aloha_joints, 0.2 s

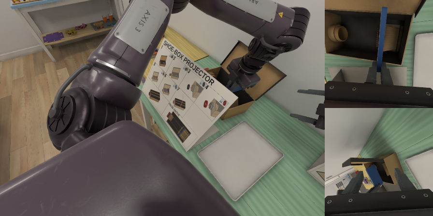R joints 83 33 -76 83 -51 6 -3, 639 19 975, 33 69 -64, -46 -47 -75, 72. L joints 122 23 -133 83 -71 24 -52, 571 227 918, 5 17 -99, -26 -95 -17, 8. Torso joints 646. Base. Head 54 54. Camera 100 59 1347, 34 48 -81, 81 -59 0
[2.129, 0.404, -2.324, 1.454, -1.242, 0.424, -0.910, 0.08, 1.450, 0.570, -1.330, 1.442, -0.886, 0.111, -0.046, 0.66, 0.646, 0.000, 0.000, 0.000, 0.944, 0.942]

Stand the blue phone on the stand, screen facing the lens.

[2.102, 0.411, -2.326, 1.457, -1.221, 0.399, -0.901, 0.05, 1.451, 0.569, -1.331, 1.441, -0.886, 0.112, -0.046, 0.66, 0.645, 0.000, 0.000, 0.000, 0.942, 0.941]
